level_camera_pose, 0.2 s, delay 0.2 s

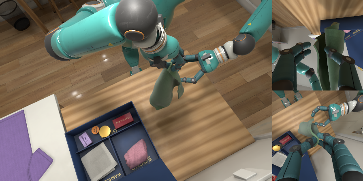R 61 428 256, 34 93 15, 94 -34 -8, 0, tips 0 -9 147, 12 5 147, -12 6 148. L 120 616 323, -85 50 -17, 19 -1 -98, 36, tips 0 27 146, 12 -26 146, -12 -26 147. Base. Camera 852, -9 92 38, 100 9 0
R515607314534593515594466492000t500500500i500500500m500500500 L530654331415550483519499402036t500500500i500500500m500500500 B500500500

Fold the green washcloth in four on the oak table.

Rt500514494i500492497m500488495 L525655329415550482521499402036i500499500
